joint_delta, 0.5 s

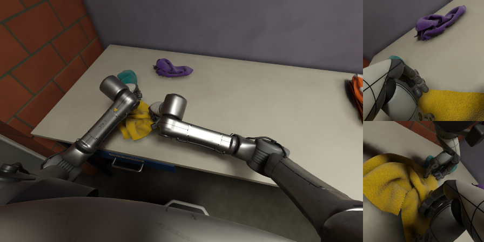R joints 45 6 -69 100 21 -73 40, 499 205 844, 1 1 -100, 62 78 1, 39, tips 14 23 134, 25 78 135, 6 79 136, -11 80 131. L joints 11 33 -16 114 13 -81 40, 597 354 842, 2 0 -100, -98 -21 -2, 40, tips 14 -23 134, 25 -79 135, 7 -79 135, -11 -79 131. Torso joints 750. Base. Head 12 55. Camera 125 17 1437, 56 12 -82, 21 -98 0

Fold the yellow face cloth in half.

R496498497488496512498501t500500501i500500500m501500500r500500500 L499499497490496508498500t500500500i500500500m500500500r500499500 E500500
